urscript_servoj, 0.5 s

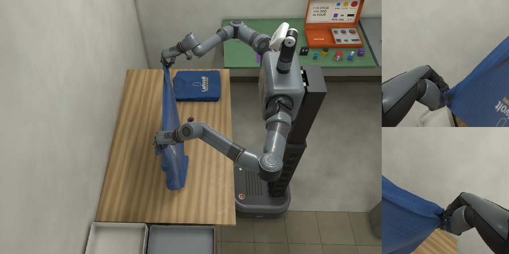R joints 45 67 -37 119 41 -70 57, 640 -213 495, 25 1 -97, 97 3 25, 0, tips 15 39 124, 24 53 125, 6 50 125, -13 48 121. L joints 39 94 -38 122 57 -48 52, 614 317 491, 24 -1 -97, -97 7 -24, 3, tips 15 -35 124, 24 -54 125, 6 -54 126, -13 -47 121. Torso joints 858. Base. Camera 381 1107 1758, 7 -58 -81, -100 -5 -5
servoj([0.7878, 1.1778, -0.6434, 2.0775, 0.7207, -1.2304, 0.9869]) # right
rq_move(255) # right
set_thumb([0.015, 0.039, 0.124]) # right
set_index([0.024, 0.053, 0.125]) # right
set_middle([0.006, 0.050, 0.125]) # right
set_ring([-0.013, 0.048, 0.121]) # right
servoj([0.6721, 1.6420, -0.6566, 2.1246, 0.9957, -0.8311, 0.9122]) # left
rq_move(248) # left
set_thumb([0.015, -0.035, 0.124]) # left
set_index([0.024, -0.054, 0.125]) # left
set_middle([0.006, -0.054, 0.126]) # left
set_ring([-0.013, -0.047, 0.121]) # left
set_torso([0.858])
set_base([0.000, 0.000, 0.0000])

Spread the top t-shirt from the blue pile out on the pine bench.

servoj([0.7795, 1.1739, -0.6521, 2.0707, 0.7085, -1.2188, 0.9871]) # right
rq_move(254) # right
set_thumb([0.021, 0.070, 0.110]) # right
set_index([0.023, 0.034, 0.117]) # right
set_middle([0.006, 0.040, 0.120]) # right
set_ring([-0.013, 0.047, 0.121]) # right
servoj([0.6663, 1.6365, -0.6678, 2.1175, 0.9805, -0.8217, 0.9151]) # left
rq_move(255) # left
set_thumb([0.020, -0.067, 0.110]) # left
set_index([0.023, -0.036, 0.117]) # left
set_middle([0.006, -0.043, 0.120]) # left
set_ring([-0.012, -0.047, 0.121]) # left
set_torso([0.888])
set_base([0.000, 0.000, -0.0002])
